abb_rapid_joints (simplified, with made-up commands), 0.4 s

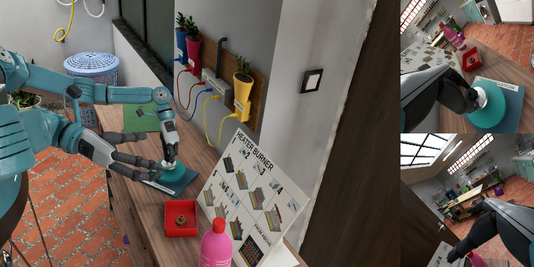R joints 124 20 -115 132 -141 112 29, 507 -107 449, 92 31 -25, 31 -95 -3, 96, tips 15 -12 123, 21 106 124, 4 106 125. L joints 46 40 -28 61 81 -76 -69, 542 343 103, -1 1 -100, -42 91 1, 23, tips 16 -20 125, 16 -72 126, 6 -44 64. Torso joints 326. Base. Camera 559 -697 877, 7 84 -54, 100 -6 5
T_ROB_R: MoveAbsJ [124.0,19.7,-114.8,131.9,-140.6,112.3,29.4], v10, fine, tool0;
T_ROB_R: g_MoveTo 96.0;
T_ROB_R: Set_thumb [15.0,-12.0,123.1];
T_ROB_R: Set_index [21.2,105.6,124.3];
T_ROB_R: Set_middle [4.0,106.3,125.3];
T_ROB_L: MoveAbsJ [46.5,39.6,-28.1,60.6,81.0,-75.8,-69.1], v10, fine, tool0;
T_ROB_L: g_MoveTo 22.9;
T_ROB_L: Set_thumb [16.1,-20.1,124.7];
T_ROB_L: Set_index [15.6,-71.8,125.8];
T_ROB_L: Set_middle [6.3,-44.1,63.9];
Set_torso [326.5];
Set_base [0.0,0.0,0.0];

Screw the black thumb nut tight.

T_ROB_L: MoveAbsJ [31.3,44.9,-24.1,85.9,56.7,-57.9,-12.0], v300, fine, tool0;
T_ROB_L: g_MoveTo 27.9;
T_ROB_L: Set_thumb [15.1,-17.3,124.7];
T_ROB_L: Set_index [15.5,-75.9,125.8];
T_ROB_L: Set_middle [6.3,-43.5,72.7];
